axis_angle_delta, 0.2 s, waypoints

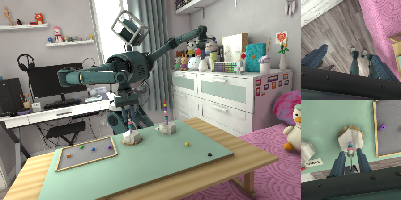R 216 -474 906, 0 0 -100, -76 -64 0, 29. L 517 295 1134, 0 0 -100, 0 -100 0, 110. Base. Camera 649 -1224 1197, -37 90 -24, 93 35 -11

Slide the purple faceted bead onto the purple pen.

right position: 1.0 -1.3 0.8
